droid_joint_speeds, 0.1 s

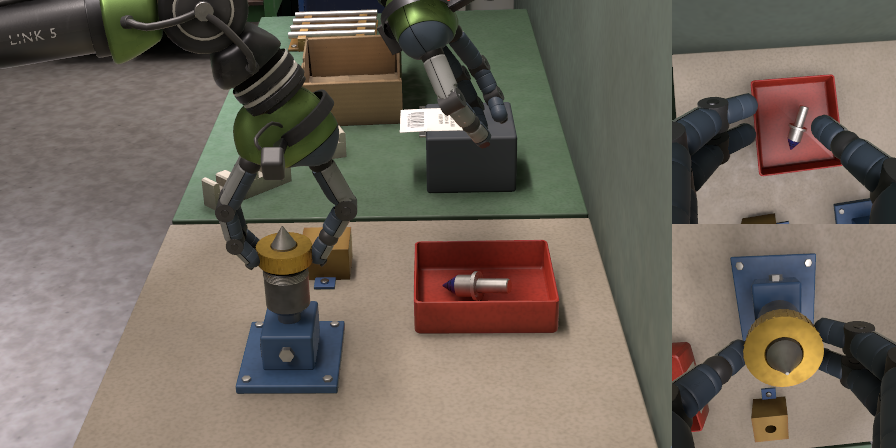R joints -34 21 74 -8 -60 -169, 555 84 122, -7 -5 -100, -91 -41 9, 42, tips 0 -31 145, 12 28 146, -12 27 146. L joints 14 16 84 46 -77 74, 678 282 184, 51 5 -86, 18 -98 5, 37, tips 0 28 145, 12 -26 147, -12 -27 147. Torso joints 810. Camera 998 -705 598, -39 80 -45, 91 42 -5

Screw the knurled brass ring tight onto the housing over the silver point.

[0.00, -0.02, -0.03, 0.02, 0.09, -0.06, 0.79, 0.000, 0.000, 0.000, 0.000, 0.000, 0.000, 0.000, 0.000, 0.000, 0.00, 0.00, 0.00, 0.00, 0.00, 0.00, 0.70, 0.000, 0.000, 0.000, 0.000, 0.000, 0.000, 0.000, 0.000, 0.000, 0.000]
